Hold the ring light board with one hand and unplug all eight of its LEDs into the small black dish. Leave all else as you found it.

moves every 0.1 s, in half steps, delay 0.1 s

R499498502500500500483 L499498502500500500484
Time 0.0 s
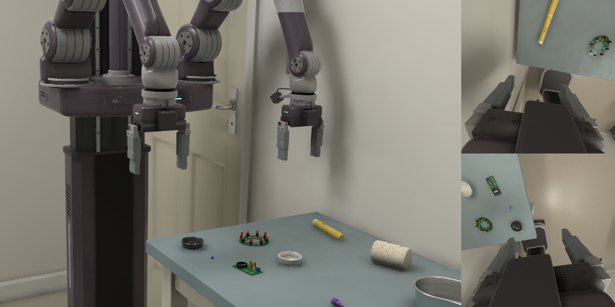C513 R465579558500600499415500447094e435473598 L545587638499600501415500448094e520469660

R502498504499498497500 L498498496497504498500
R508500507499492495475 L495498490494510494479
R513502513497486493500 L491500480493518489500
R519504519495480490484 L488502469488524486484
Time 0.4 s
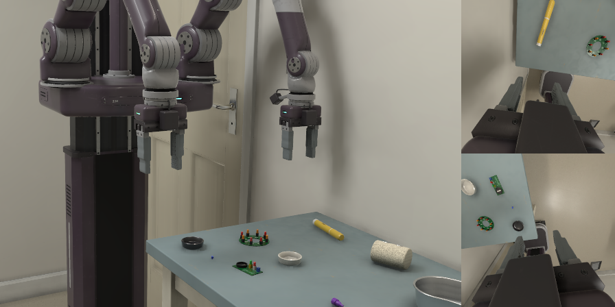C513 R467580559503600499417501444060e435473599 L545587637502600498412501452061e520469660

R524506519495478485500 L488504465484528483500
R526508518495478485483 L488504465485530482483
R525510520497478486500 L487506464486530480500
R525510520497478486483 L487508464486530480484
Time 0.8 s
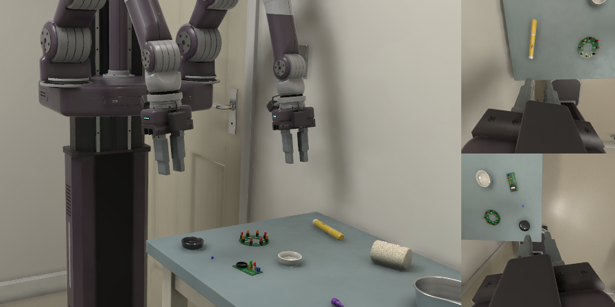C513 R472582563512599496428506431027e436472601 L543588629513598486405509471028e516469658

R524512522495478485500 L487510464486530480500
R524514522495476485500 L485510463485528479500
R525516520497476486500 L485510463485528479500
R525516520497478486500 L486512461486530480500
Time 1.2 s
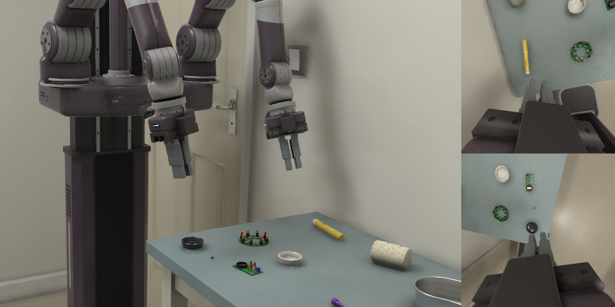C513 R477584567521598496440510421010e437473602 L540591622522594474403519489012e513472654

R525518520495478485500 L486514461488530481500
R526518523495478485500 L482516461490532482500
R526518523495478485500 L480520460492534486500
R524520522495476485500 L479522457494536491500
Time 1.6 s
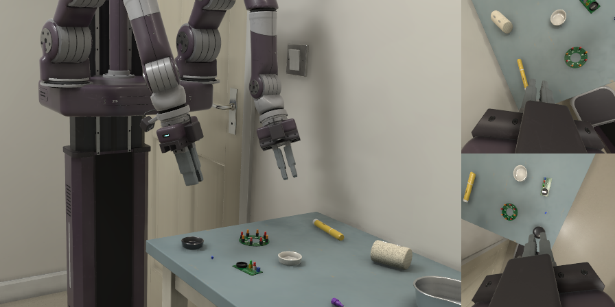C513 R484589571533595497457512411010e438477602 L537595612527587459407534512012e512477650

R525520520495476485500 L476526458495538497500
R527522521495478485500 L474526458496538502500
R526524523495478485500 L474526461498538508500
R525524524495476485500 L475526464500536512500
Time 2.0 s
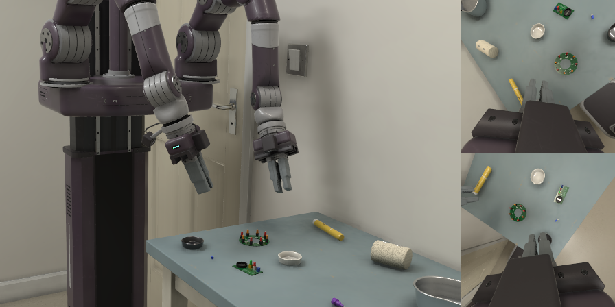C513 R490595576542591500474512404010e438484604 L532600602516586451414536535012e513484646

R526524523495476485500 L475526468500536516500
R526526523497476486500 L475524471500534519500
R523526523497478486500 L476524474500534519500
R523528523495478485500 L475524476501532522500
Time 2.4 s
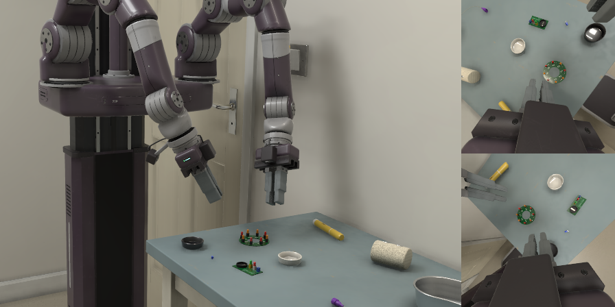C513 R496601580550586505492511401010e439492605 L528606595493586450422527557012e519490642

R525528524495478485500 L477522479502530524500
R525530524495476485500 L479520480502530524500
R523530523495476485500 L480520483499530525500
R523530523497478486500 L482518484499528525500
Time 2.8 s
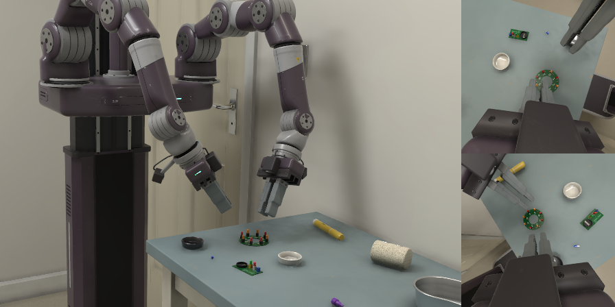C513 R501607585557581511510507401010e440502606 L523611589468583455434514574012e524499638

R523532523497478486500 L482518484500526528500
R523534523495476485500 L482516484500526528500
R518528520497480486500 L486512489498522522500
R512518514499486490500 L491508492497514517500
